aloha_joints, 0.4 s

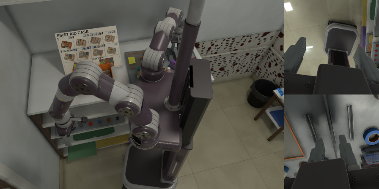R joints 107 63 18 56 0 45 -33, -87 -682 89, 1 2 -100, -96 -28 -1, 30. L joints -1 23 20 108 0 29 1, 418 178 213, 0 0 -100, 0 -100 0, 94. Torso joints 816. Base. Camera 38 611 1168, 6 -60 -80, -99 -12 2
[-0.024, 0.408, 0.349, 1.880, 0.000, 0.506, 0.024, 1.00, 1.862, 1.095, 0.307, 0.969, 0.001, 0.789, -0.574, 0.32, 0.816, 0.000, 0.000, 0.000]

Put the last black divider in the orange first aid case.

[-0.025, 0.408, 0.349, 1.880, -0.001, 0.506, 0.025, 1.00, 1.861, 1.201, 0.302, 0.902, 0.002, 0.748, -0.574, 0.32, 0.816, 0.000, 0.000, 0.000]
